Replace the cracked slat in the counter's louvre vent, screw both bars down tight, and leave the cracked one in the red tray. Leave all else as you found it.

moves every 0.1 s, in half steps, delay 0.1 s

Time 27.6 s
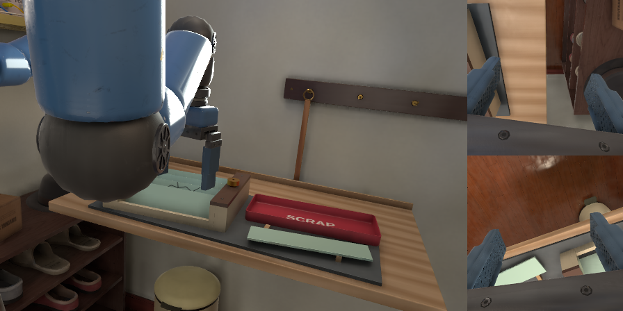C516 R483557395500600500415500552094e476523319 L397556480500600500415500552094e388516402

hold
R508500500500510497500 L510502493500512500500
R520504500503528491500 L524506481500530500500
R531506500504544487500 L538510470500548500500
R540506500504556484500 L549512461500560500500
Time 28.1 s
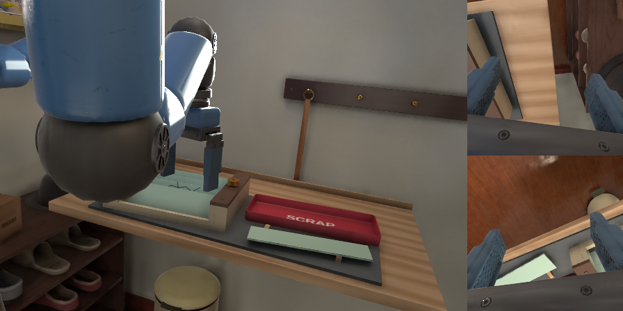C516 R487558395506600501427504568094e476523319 L402558476500600500428500569094e389517399

R545506500504560482500 L555514459500566500500
R545506500505562480500 L556516457500568500500
R545506500507562482500 L555514459500568500500
R545506500507562482500 L553514460500568500500
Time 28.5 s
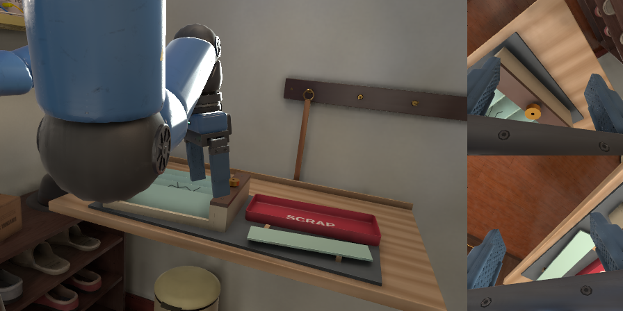C516 R497559395519598499467508594094e477523319 L414561467500600500471500596094e391519392

R544506498504562482500 L553514460500566500500
R544506495504562482500 L553514457499566499500
R544506495504562482500 L553516457499568499500
R542506497504562482500 L555516459500568500500
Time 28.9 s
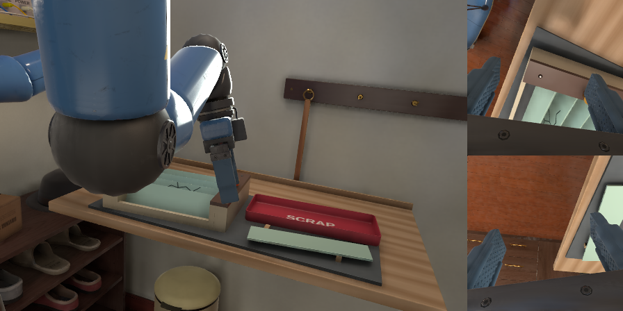C516 R507561394530595490515506599094e477522323 L426564458500600500523500597094e393521387

R537506497506554483500 L549512464500560500500
R528504497504544487500 L538510470500546500500
R517502497503528491500 L522506483499528499500
L508502494500512497500
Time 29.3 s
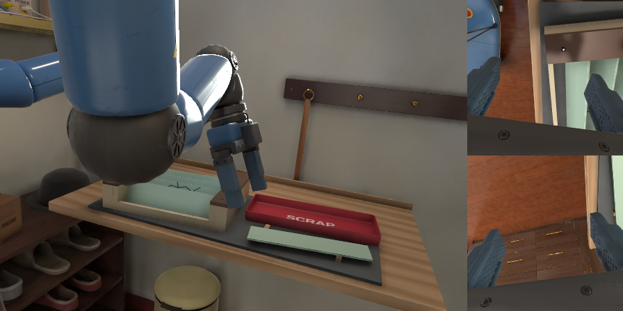C516 R514562394535592481547500588094e479522327 L434567451499600500555500583094e394521384

L501498499
L499498499500500500500
hold
B502500502
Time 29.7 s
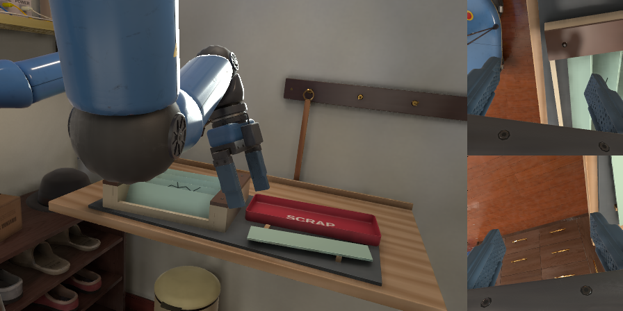C516 R514562394535592481547500588094e479522327 L434567451500600500557500582094e394521384

B506498506
R501500501 B511497512
B517495518
B522494523
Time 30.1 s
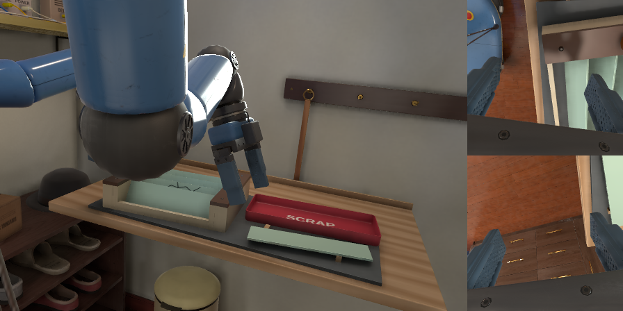C516 R514562398536592483545499589094e480522330 L433566453500600500554500584094e394521385

B527493527
B530492531
B533491535
B534491537
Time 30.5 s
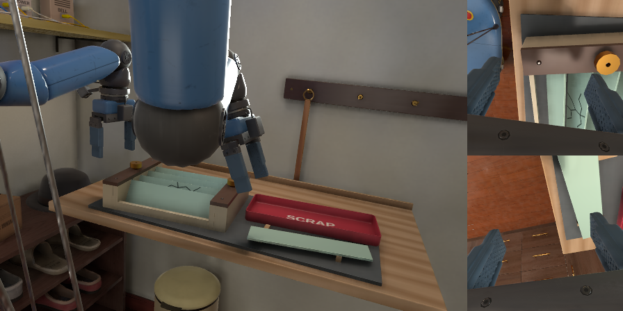C516 R516562418537592486535500594094e490522348 L430567465500600500545500589094e399521393

B535491537
B535491537
B535491537
B533492535
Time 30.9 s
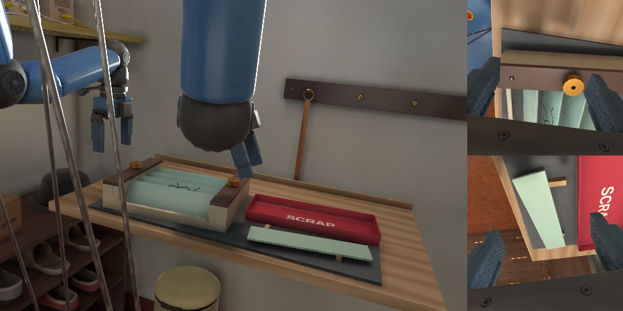C516 R516562440539592491524500597094e498522367 L425567477500600500535500594094e402521401

B530493532
B527493528
B522494524
B517495519
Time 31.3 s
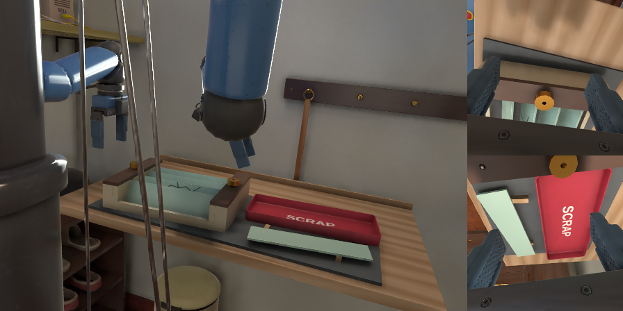C516 R514562458539592494516500599094e502522383 L420567486500600500526500596094e404521408

B512497513
B507498507
hold
hold
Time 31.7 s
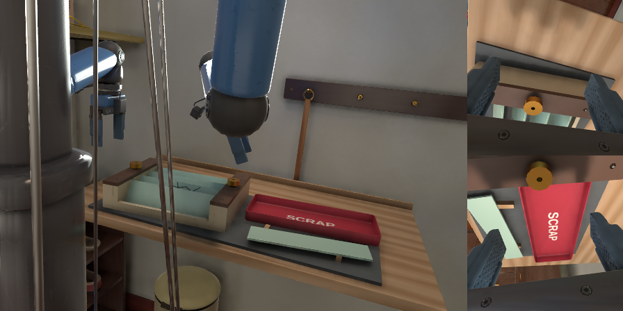C516 R513562463539592495513500599094e503522388 L419567488500600500524500597094e404521410

hold
hold
hold
hold
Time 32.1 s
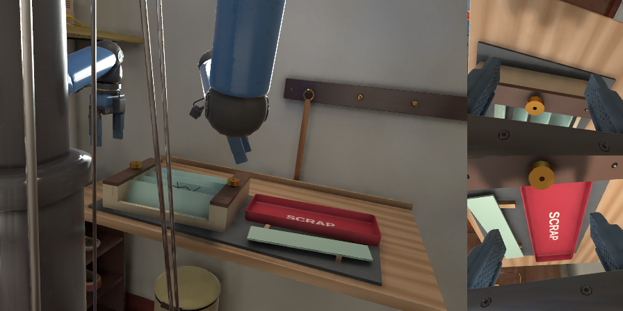C516 R513562462539592495513500599094e503522387 L418567488500600500524500597094e404521410

R499506501504516504460 L513502498500522500460
R497510500509534508460 L523504494500544500460
R494512500511548514460 L531506491500558500460
R493514501513556515500 L537508491500568500500
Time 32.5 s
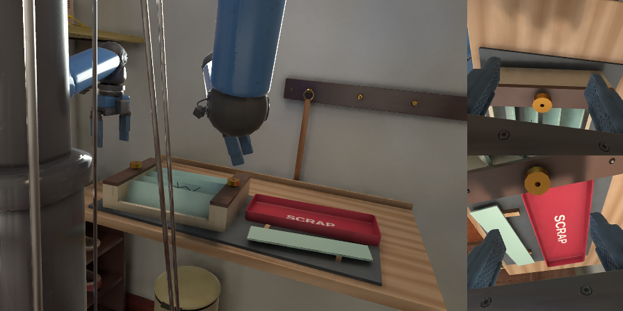C516 R512564462532594492535496594089e504521389 L423568487500600500550500586086e405521410

R493516501514558517460 L540508491500574500462
R492518503514560517500 L540508491500574500500
R493518504514560517500 L540508491500574500500
R493516504516560515500 L540508491500574500500
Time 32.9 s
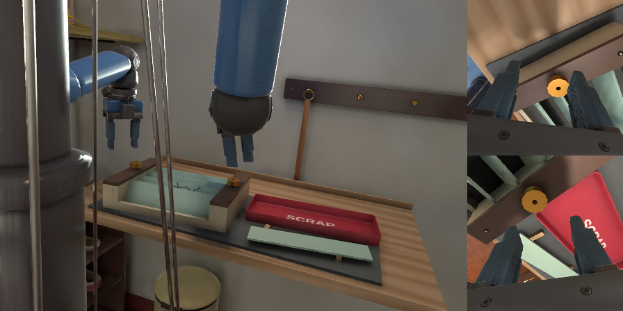C516 R511568463516598491573494568049e505521389 L432570485500600500589500546048e407521410

R493516504516560515500 L540508491500572500500
R493514504514558517500 L537508491500570500500
R493512504511546514500 L531506494499560499500
R496508504509534508500 L524504496499546499500
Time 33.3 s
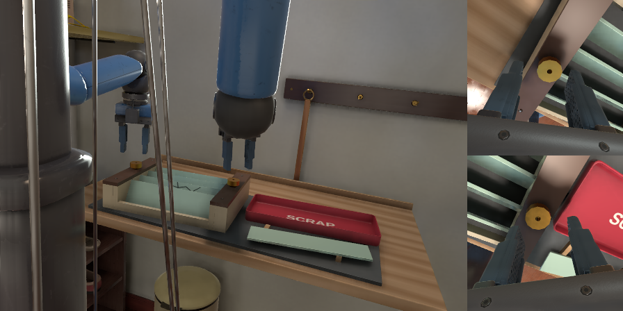C516 R509571464503600497594498535049e506522387 L439571484499600500600501501048e408521410

R497504503504520504500 L513502496500526500500
hold
L500500500
hold
hold
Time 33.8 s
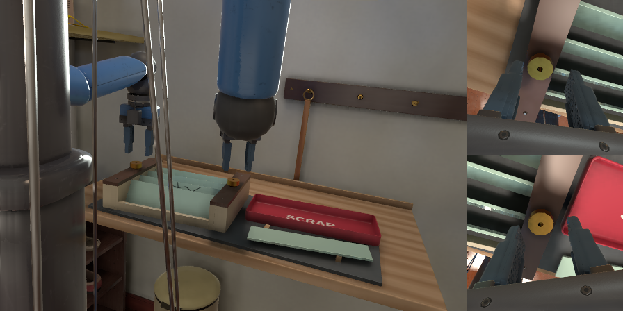C516 R509572465500600500597500523049e507522385 L441572483500600500599500484048e409521410

R501500499
hold
R501500499
hold
hold
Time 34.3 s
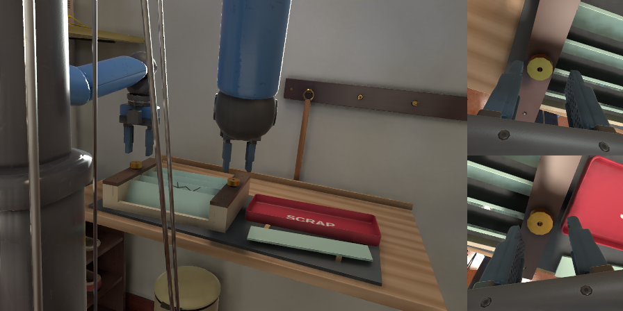C516 R509572464500600500597500523049e507522385 L441572483500600500599500484048e409521411

R494512497500498500500 L494512497
R490526496501496499493 L490526493501498499494
R493532496 L491532494
R496532499 L496530499
